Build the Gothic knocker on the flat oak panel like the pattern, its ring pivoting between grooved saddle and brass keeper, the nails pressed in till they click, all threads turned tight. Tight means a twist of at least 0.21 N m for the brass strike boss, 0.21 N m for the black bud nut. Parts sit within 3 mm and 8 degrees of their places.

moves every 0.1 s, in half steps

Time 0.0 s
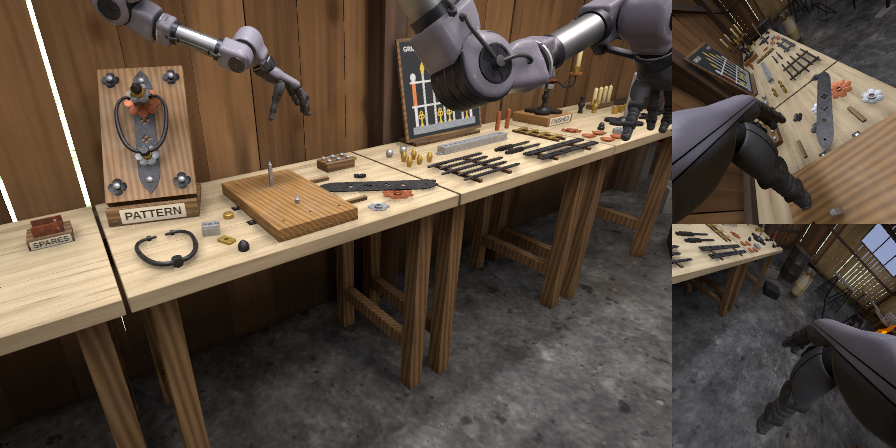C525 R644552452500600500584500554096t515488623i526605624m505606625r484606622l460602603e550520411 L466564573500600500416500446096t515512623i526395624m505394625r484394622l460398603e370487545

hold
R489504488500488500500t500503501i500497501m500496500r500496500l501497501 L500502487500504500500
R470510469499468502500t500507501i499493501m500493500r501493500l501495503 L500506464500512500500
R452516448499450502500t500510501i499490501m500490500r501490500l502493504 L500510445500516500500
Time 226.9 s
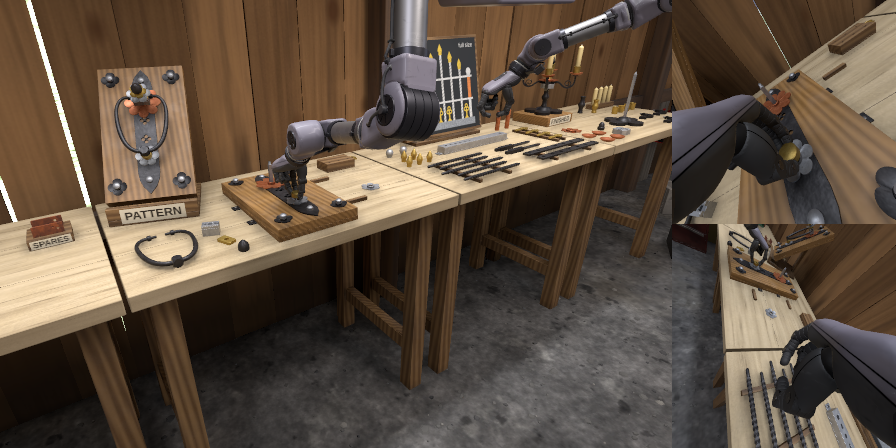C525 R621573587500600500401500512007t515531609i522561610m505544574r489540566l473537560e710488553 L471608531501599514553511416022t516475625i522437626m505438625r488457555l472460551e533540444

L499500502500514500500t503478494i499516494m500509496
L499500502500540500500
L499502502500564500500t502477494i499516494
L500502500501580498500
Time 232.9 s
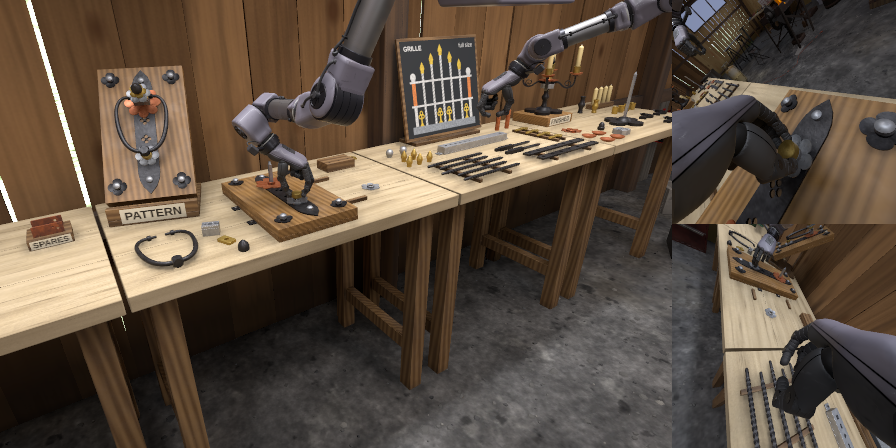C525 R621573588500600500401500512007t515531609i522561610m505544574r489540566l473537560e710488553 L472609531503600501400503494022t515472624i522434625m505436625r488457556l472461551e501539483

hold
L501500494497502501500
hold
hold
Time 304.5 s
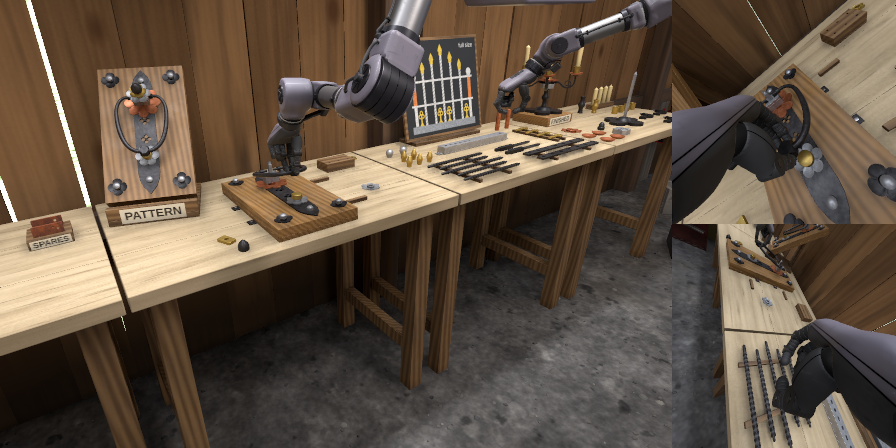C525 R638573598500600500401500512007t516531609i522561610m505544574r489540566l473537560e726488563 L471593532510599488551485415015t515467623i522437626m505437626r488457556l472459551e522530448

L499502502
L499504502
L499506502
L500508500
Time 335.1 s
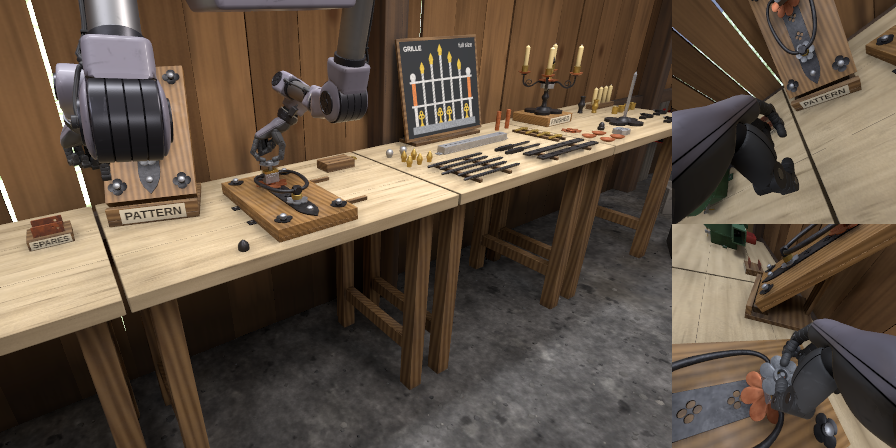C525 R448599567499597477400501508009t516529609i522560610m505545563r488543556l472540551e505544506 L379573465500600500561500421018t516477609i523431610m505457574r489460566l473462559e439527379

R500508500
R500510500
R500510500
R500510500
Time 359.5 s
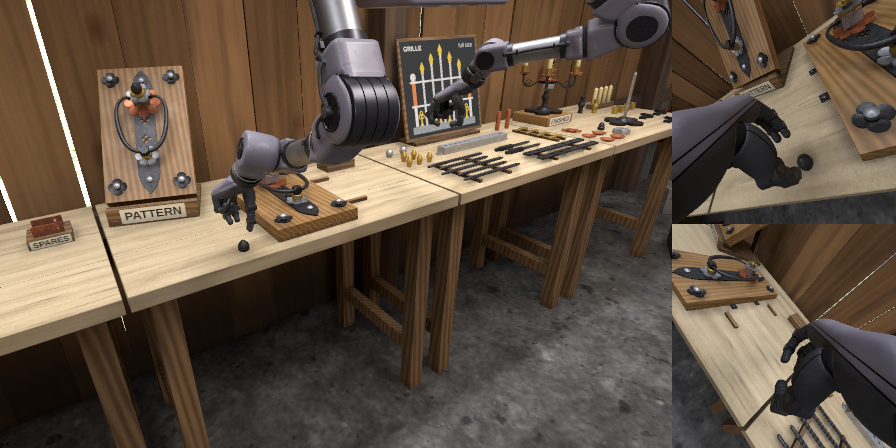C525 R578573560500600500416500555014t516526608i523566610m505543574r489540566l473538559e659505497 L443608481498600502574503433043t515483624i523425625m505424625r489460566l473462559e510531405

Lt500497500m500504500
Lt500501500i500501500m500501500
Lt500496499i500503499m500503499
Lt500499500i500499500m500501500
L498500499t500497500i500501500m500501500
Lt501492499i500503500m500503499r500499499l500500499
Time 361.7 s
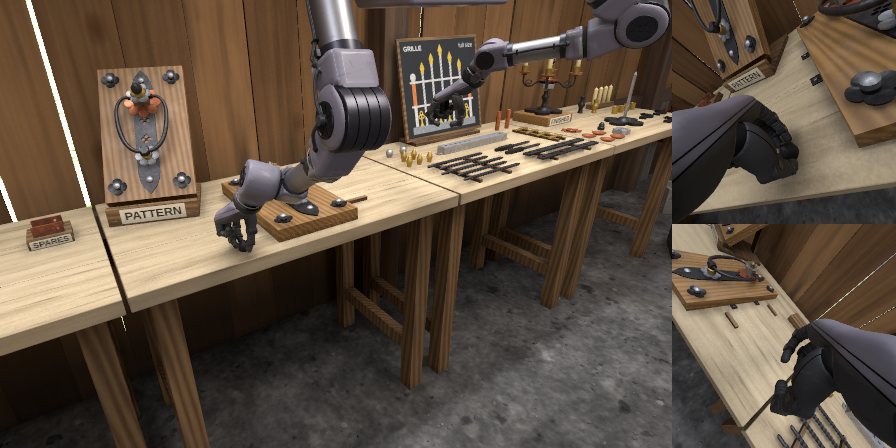C525 R578573560500600500416500555014t516526608i523566610m505543574r489540566l473538559e659505497 L443622481498600503574503433024t515473624i522434625m505435626r489460566l473462560e507534410

Lt500498499i500501499m500502499
Lt501491498i500504499m500504498r500500498l500500498
Lt501484495i500506498m500506497r500500497
L500496500t501482495i499508498m500507497l500500497
L500488500i499509498m500508497r500500497
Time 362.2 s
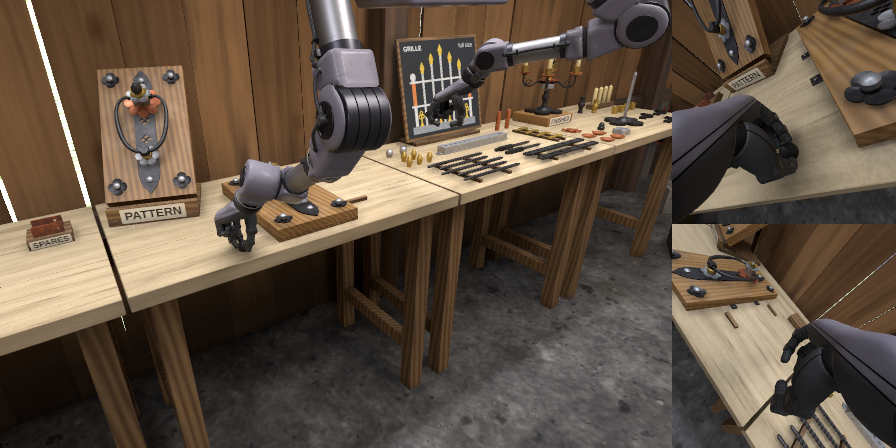C525 R578573560500600500416500555014t516526608i523566610m505543574r489540566l473538559e659505497 L443622481498600503574503433021t515471624i522435625m505436625r489460564l473462558e507534410

L500478500m500509497r500500497l500500498
L500466500l500500498
L500452500t502484495r500500497l500500498
L500436500
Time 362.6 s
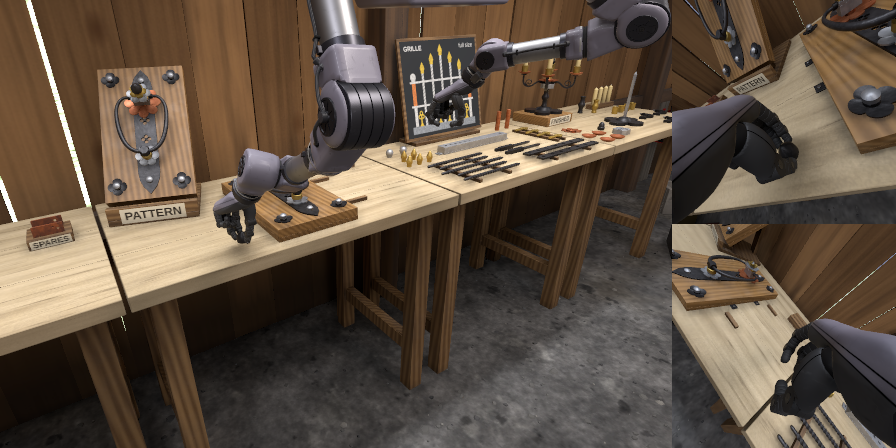C525 R578573560500600500416500555014t516526608i523566610m505543574r489540566l473538559e659505497 L443615481498600503574503433020t515471624i522435625m505437626r489460560l473462555e508532407

L500426500r500499497l500499498
L499422502
L498426499
L500440500r500499498l500499498
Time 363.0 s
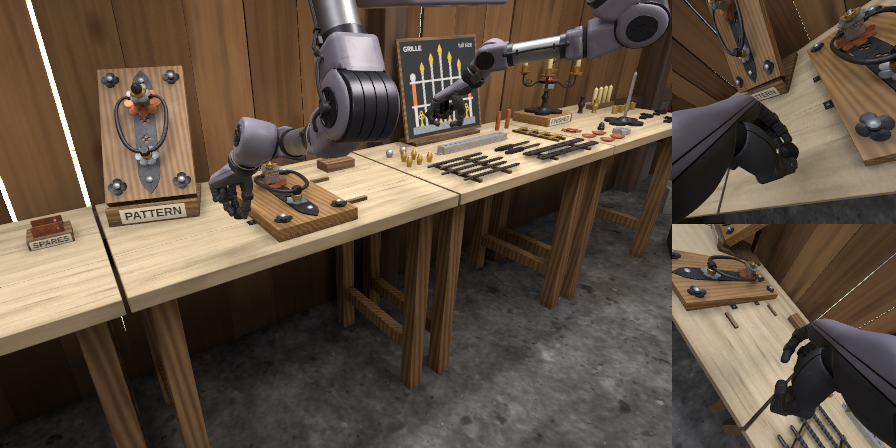C525 R578573560500600500416500555014t516526608i523566610m505543574r489540566l473538559e659505497 L443599481498600503574503433020t515471624i522435626m505437626r488459558l473461553e509528401

L500458500
L500480500
hold
hold
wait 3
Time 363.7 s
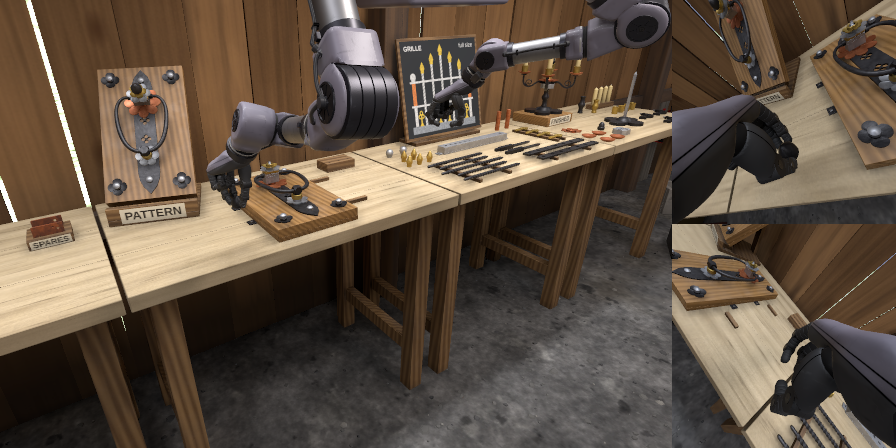C525 R578573560500600500416500555014t516526608i523566610m505543574r489540566l473538559e659505497 L443593481498600503574503433020t515471624i522435626m505437626r488458556l472461552e508527399

B504496500
B511488500
B519479500
B526470500
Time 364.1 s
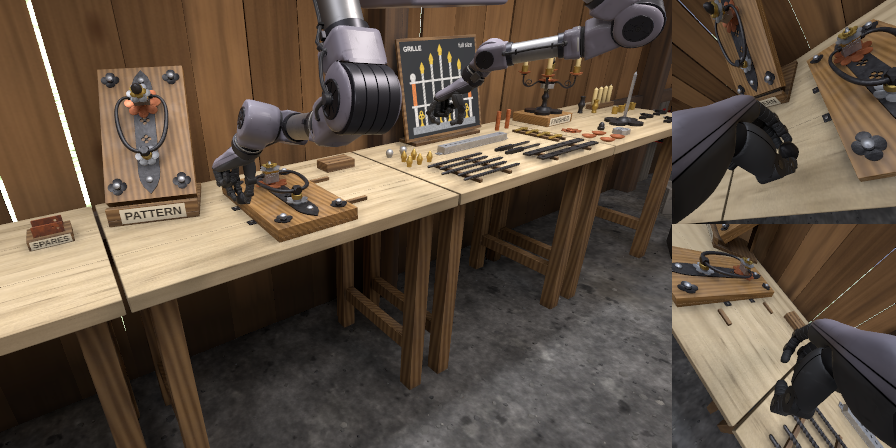C525 R581573568500600500416500555014t516526608i523566610m505543574r489540566l473538559e661505503 L445593488498600503574503433020t515471624i522435626m505437626r488458556l472461552e510527405

B532463500
B537457500
B540453500
B543450500
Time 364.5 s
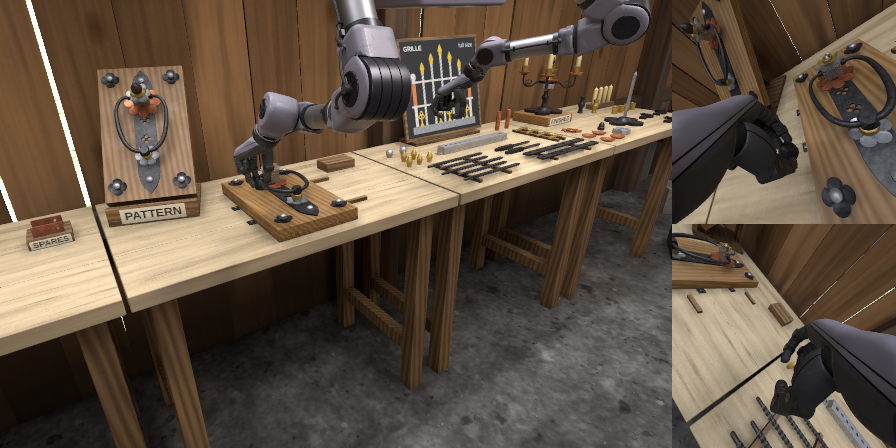C525 R588573591500600500416500555014t516526608i523566610m505543574r489540566l473538559e668505525 L453593512498600503574503433020t515471624i522435626m505437626r488458556l472461552e517527427

B544449500
B544450500
B541453501
B538456501
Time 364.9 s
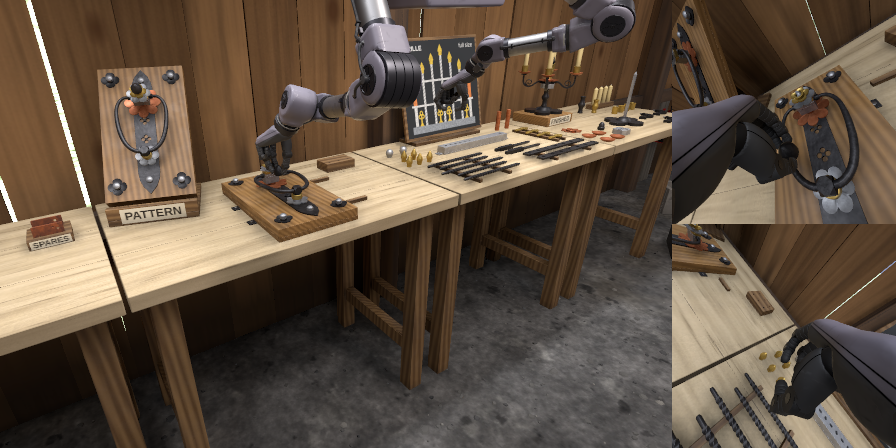C525 R595573616500600500416500555014t516526608i523566610m505543574r489540566l473538559e676505552 L460593536498600503574503433020t515471624i522435626m505437626r488458556l472461552e526527454

B533462500
B527470500
B520478500
B512486500
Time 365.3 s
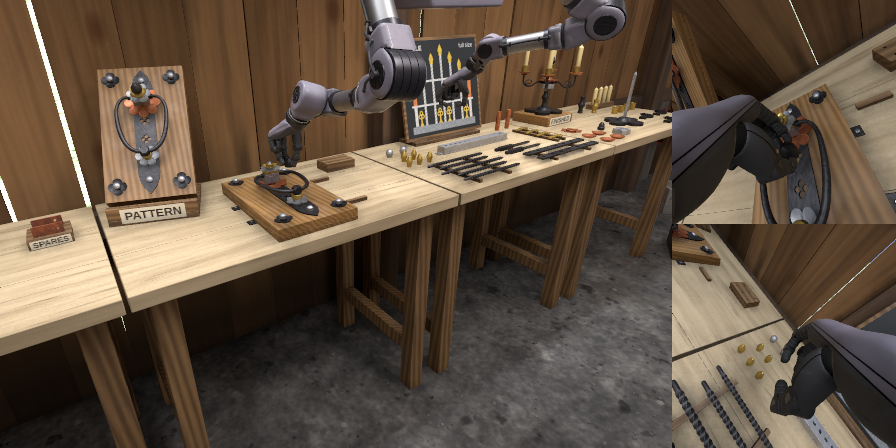C525 R601573634500600500416500555014t516526608i523566610m505543574r489540566l473538559e682505570 L465593554498600503574503433020t515471624i522435626m505437626r488458556l472461552e531527472

B505494500
hold
hold
hold
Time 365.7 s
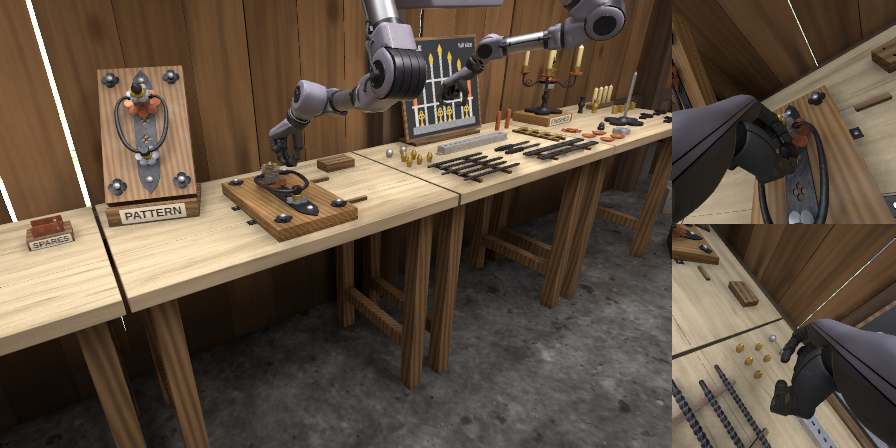C525 R601573635500600500416500555014t516526608i523566610m505543574r489540566l473538559e682505572 L466593555498600503574503433020t515471624i522435626m505437626r488458556l472461552e532527474

hold
hold
hold
L484488510500494500500
L466478523500486500500
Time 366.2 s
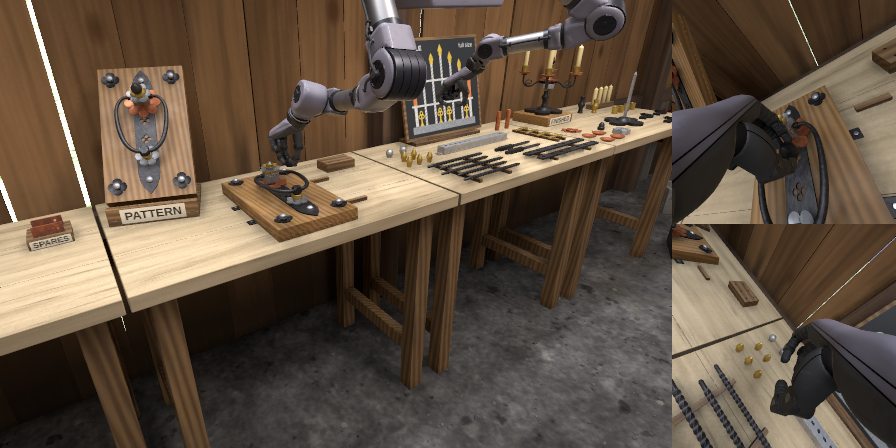C525 R602573635500600500416500555014t516526608i523566610m505543574r489540566l473538559e682505572 L465593555498600503575503434020t515471624i522435626m505437626r488458556l472461552e531527474

L445474540500476500500
L434478548500470500500
L438488545500474500500
L449500535499480502500
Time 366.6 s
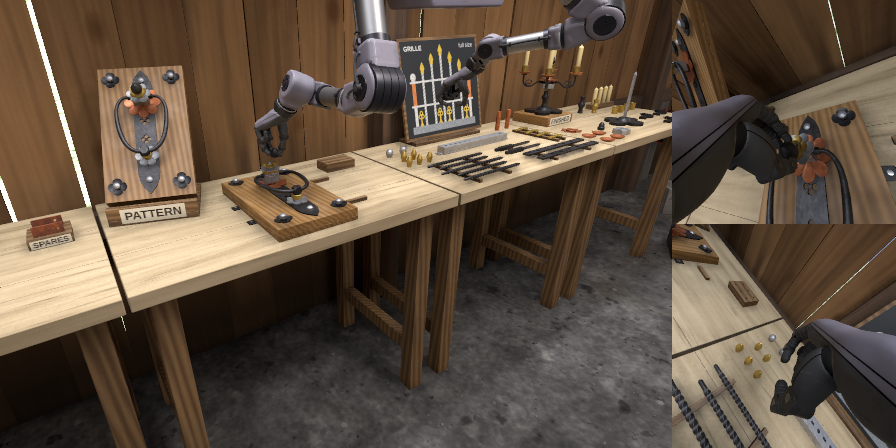C525 R601573635500600500416500555014t516526608i523566610m505543574r489540566l473538559e682505572 L452589565498600503586503449020t515471624i522435626m505437626r488458556l472461552e522536485

L471516517497488501500
L490524506
L500516500
hold
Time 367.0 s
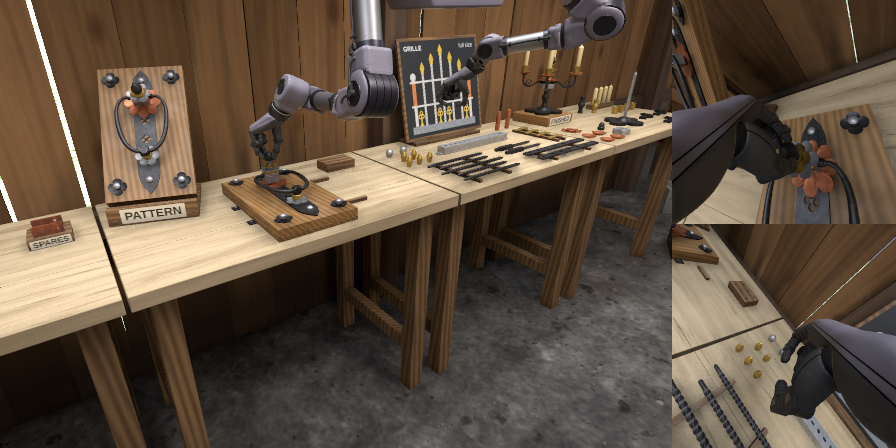C525 R601573635500600500416500555014t516526608i523566610m505543574r489540566l473538559e682505572 L449592567498600502589503454020t515471624i522435626m505437626r488458556l472461552e520538490

L500500500
hold
L500500500
L500502500
L500504500502498501500
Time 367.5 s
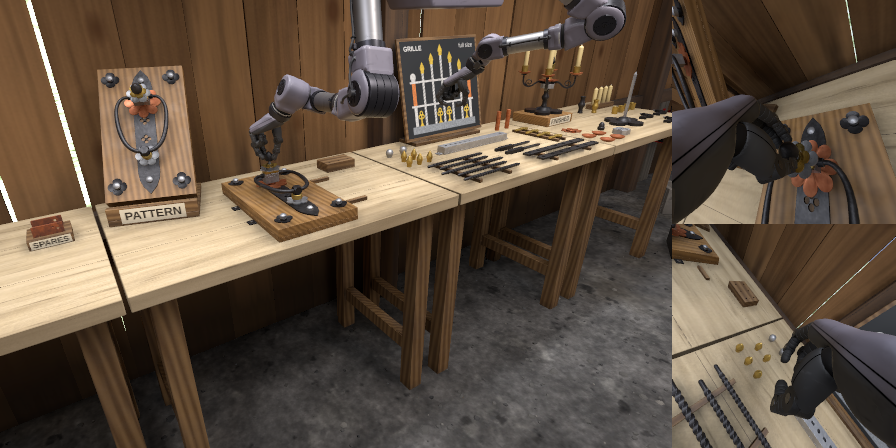C525 R601573635500600500416500555014t516526608i523566610m505543574r489540566l473538559e682505572 L449592567498600502589503454020t515471624i522435626m505437626r488458556l472461552e521538490

L500506500
L500506500500500500500
L500506500
L499506502
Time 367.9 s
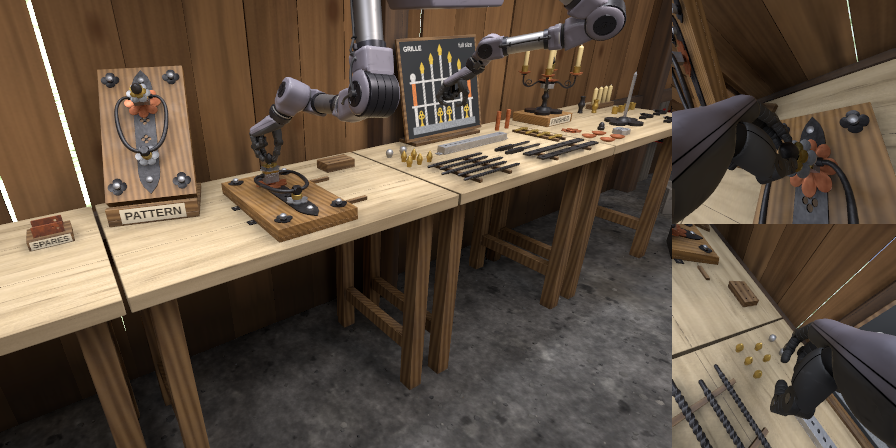C525 R601573635500600500416500555014t516526608i523566610m505543574r489540566l473538559e682505572 L449594567497600502589503454020t515472624i522436625m505437625r488458556l472461552e521538490

hold
L500500500t503483496r500499500l500499499
hold
L500500500
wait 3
L500500500500526500500
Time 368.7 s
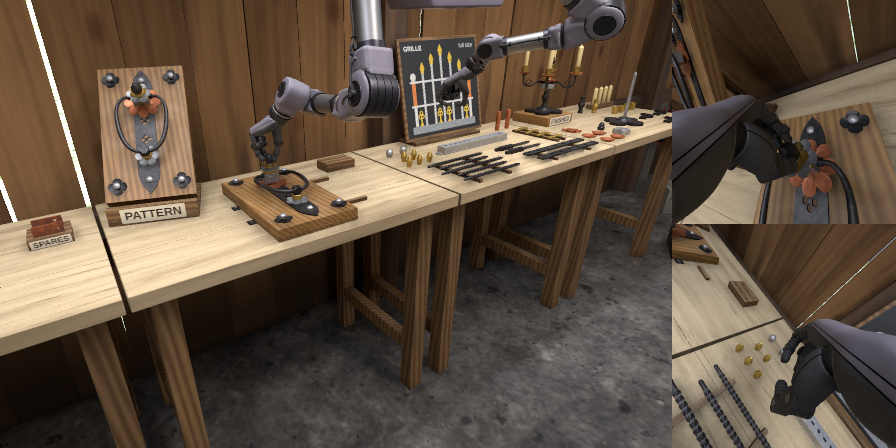C525 R601573635500600500416500555014t516526608i523566610m505543574r489540566l473538559e682505572 L449594567497600502589503454020t515472624i522436625m505437625r488457556l472460551e521538490

L498500499500556500500t502480494i499510497m500509496
L498500499500584500500t502479493
L500502500500602500500i499510496
L498502499500606500500
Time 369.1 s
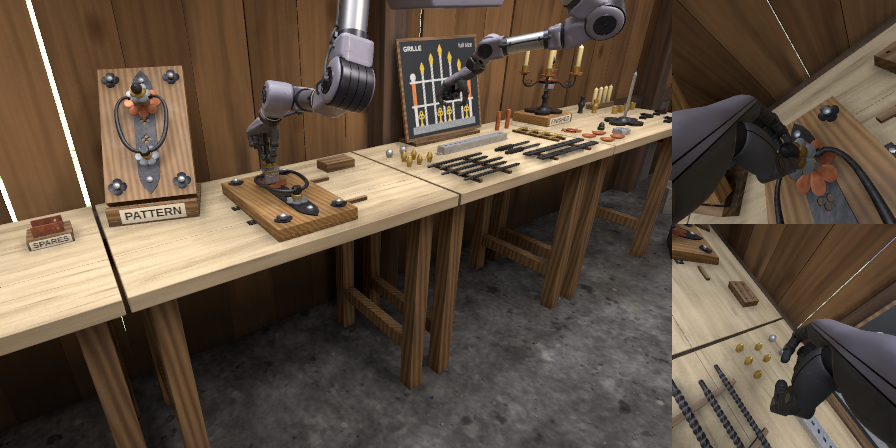C525 R601573635500600500416500555014t516526608i523566610m505543574r489540566l473538559e683505572 L449594567498600503550503414020t516472624i522436625m505438625r488457556l472460551e504530477

L500502500501604498500
L498502499501608498500
L498502499499612497500
L500500500501612498500
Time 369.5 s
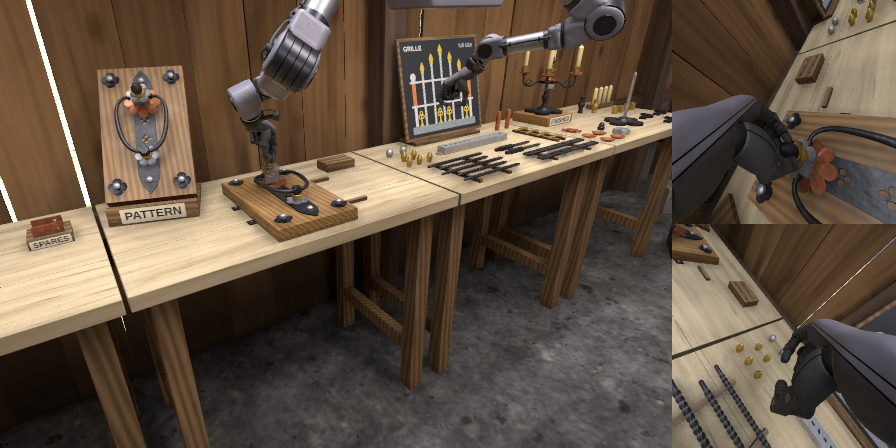C525 R601573635500600500416500555014t516526608i523566610m505543574r489540566l473538559e683505572 L449594567501600502474502403020t516471624i522435625m505437625r488457556l472460551e477520476

L500500500501610498500
L500500500501610498500
L500500500499608497500
L500500500498598499500
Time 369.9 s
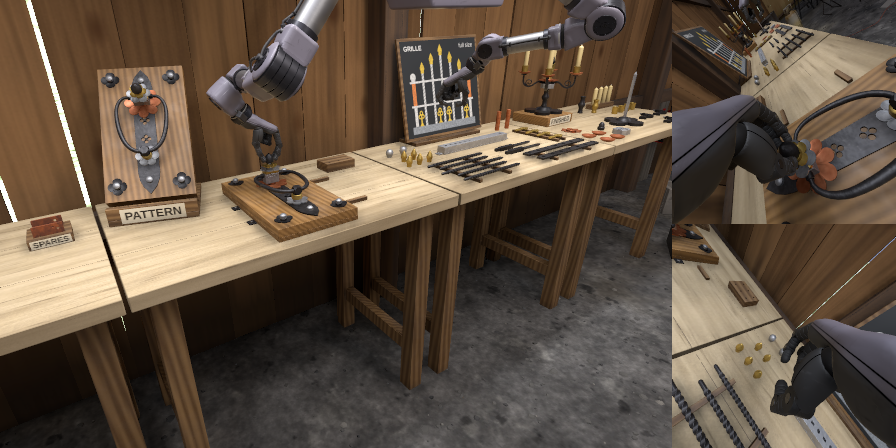C525 R601573635500600500416500555014t516526608i523566610m505543574r489540566l473538559e682505572 L449594567503600502413503452020t516471624i522435625m505437625r488457556l472460551e471528495

L500500500498574499500
L500500500498544499500
hold
Lt500481494i499511497m500510496
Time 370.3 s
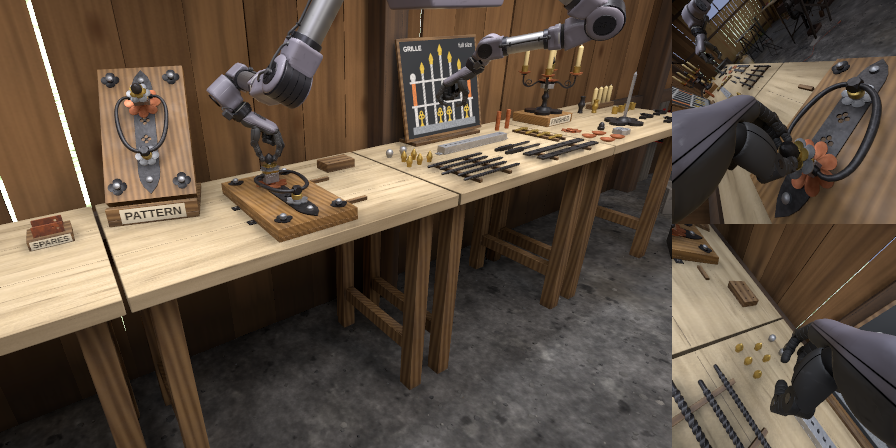C525 R601573635500600500416500555014t516526608i523566610m505543574r489540566l473538559e682505572 L449594567503600501401503485020t516471624i522435625m505437625r488457556l472460551e473533507

L501500498498500499500
hold
Lt501484496i499509498m500508497
Lt501494499i500503499m500503499
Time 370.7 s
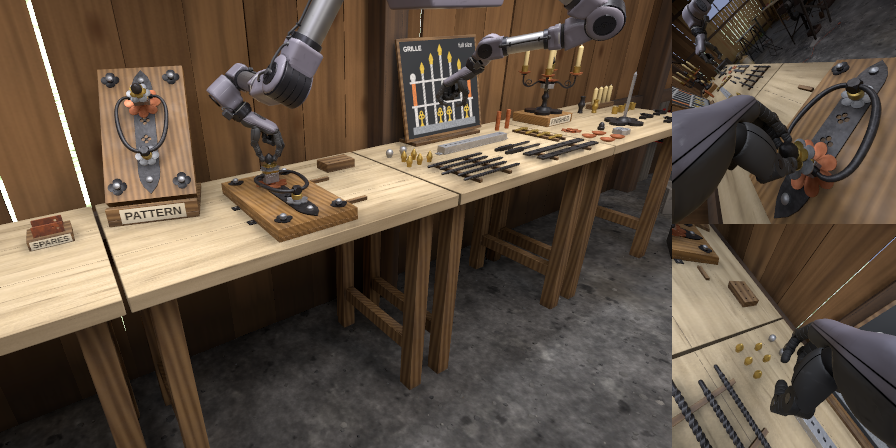C525 R601573635500600500416500555014t516526608i523566610m505543574r489540566l473538559e682505572 L449594567504600500401504485020t515472624i522436625m505437625r488457556l472460551e473533507

L500498500500498500500t501500500i500499500m500499500
L500496500499474502500
L501496498499446502500t500500499i500499500m500499500
L501498498500416500500t500500499i500499500m500499500
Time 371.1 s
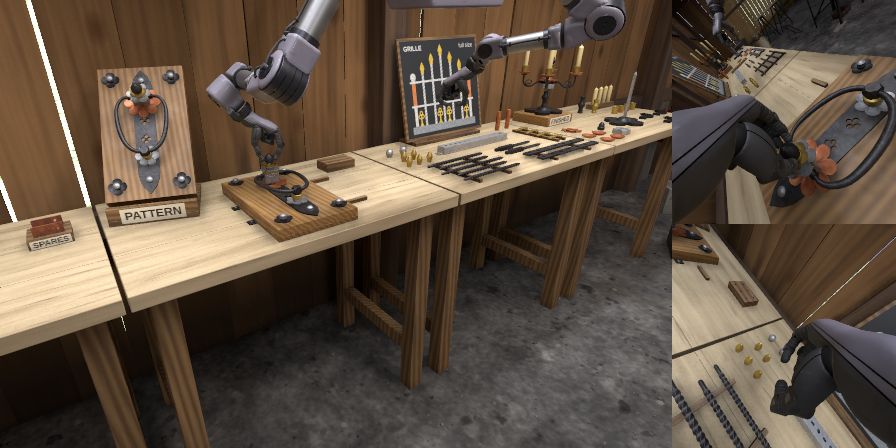C525 R601573635500600500416500555014t516526608i523566610m505543574r489540566l473538559e683505572 L449593567503600500406502467024t515473624i522434625m505435626r488457556l472460551e472531500

L501500498502394501500t500502500i500497500m500498500
L501500498502386501500t500504500i500496500m500496500
L503500499502384501500t500503500m500496499
L502500501502388501500i500499500
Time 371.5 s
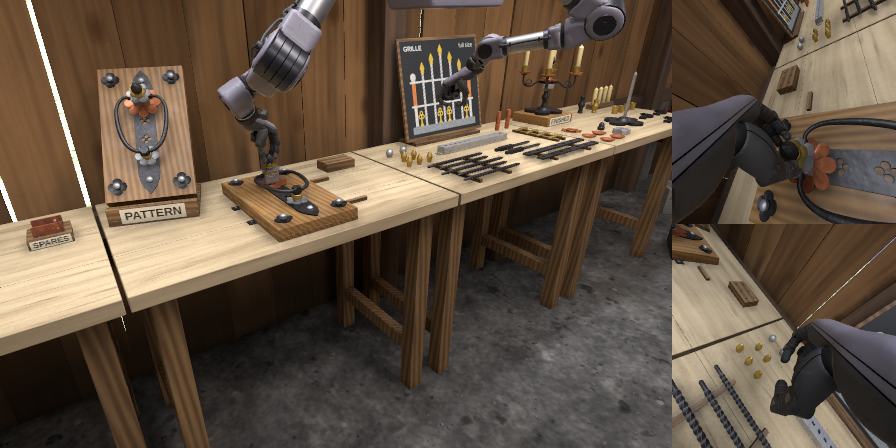C525 R601573635500600500416500555014t516526608i523566610m505543574r489540566l473538559e683505572 L449594566501600500459501409030t515476624i523430625m505431625r488457556l472460551e474520479

L504500502504390502500i500501500r500501502l500501502
L504500502504392502500i500501500r500501505l501502505
L504498502503392504500i500499500r500503507l501503505
L501498503501392503500i500499500r500502507l500502505
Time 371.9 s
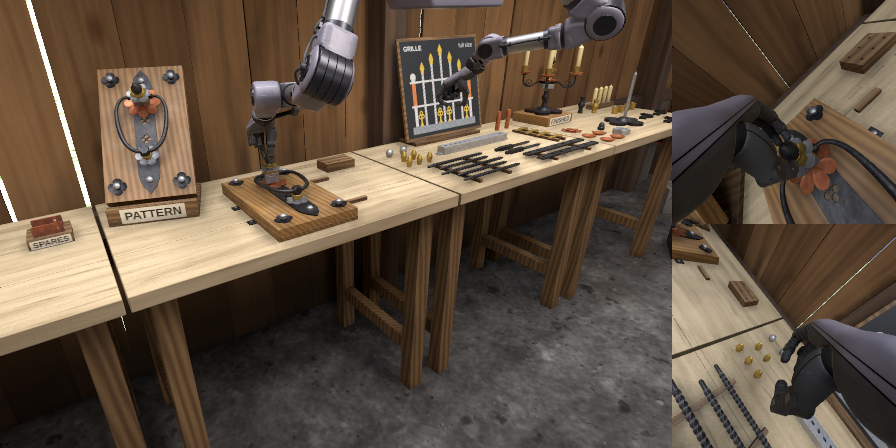C525 R601573635500600500416500555014t516526608i523566610m505543574r489540566l473538559e682505572 L449593566500600502545502411031t515476624i523430625m505430625r489459562l473462555e497527474

L501500503501384503500r500501505l500501504
L501502503498382504500l500500503
L501500503498382504500
L498500504498382504500r500500501l500500501
